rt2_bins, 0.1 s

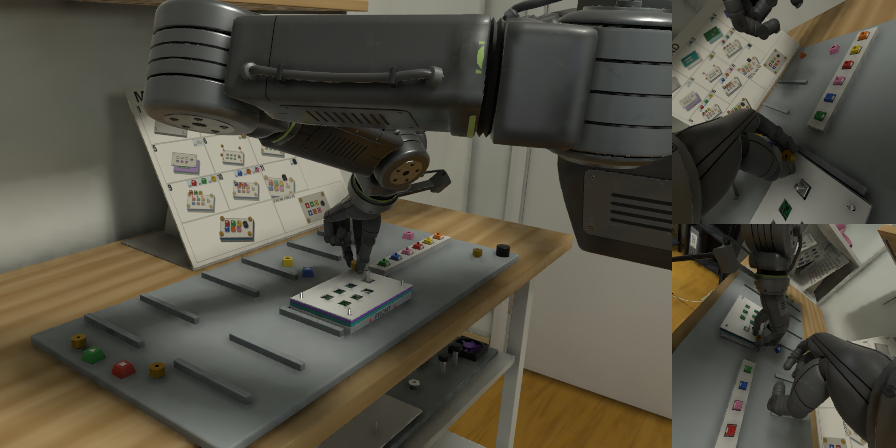R 442 -127 139, 0 0 -100, 34 94 0, 11, tips 15 23 90, 14 56 91, 6 36 62, -8 34 55, -18 33 50. L 430 -5 49, 0 0 -100, -90 43 0, 10, tips 8 -26 105, 23 -45 106, 8 -53 106, -8 -35 53, -18 -34 48. Base. Camera -41 673 361, 58 -76 -30, -79 -61 3

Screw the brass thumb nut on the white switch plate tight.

0 128 128 128 128 128 128 222 128 128 128 128 128 128 128 128 128 128 128 128 128 128 128 128 128 128 128 128 128 205 131 128 128 127 127 129 126 129 128 128 128 128 128 128 128 128 128 128
